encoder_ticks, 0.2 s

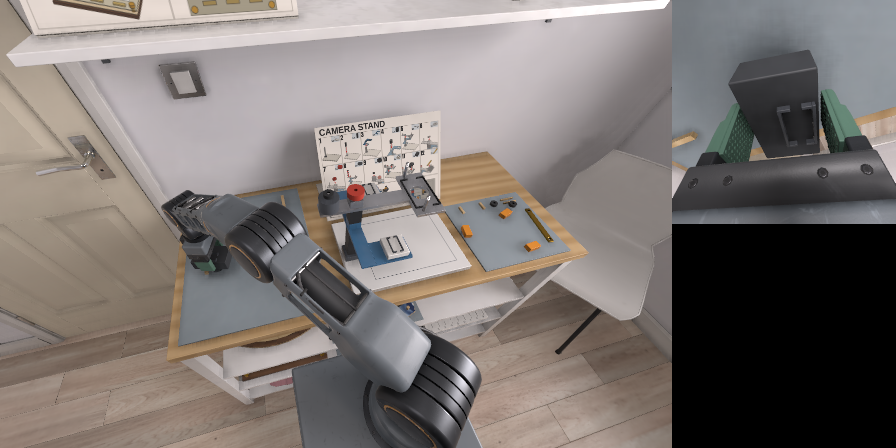R joints -37 64 55 0 61 143, 542 371 62, -1 0 -100, -96 27 1, 68. Torso joints 494. Base. Head -15 50. Camera 14 147 737, 62 -17 -77, -26 -97 0
1621,2779,2670,2052,2747,3672,68,494,0,0,2048,1878,2616

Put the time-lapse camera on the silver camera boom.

1621,2780,2669,2052,2747,3672,33,494,0,0,2048,1879,2616
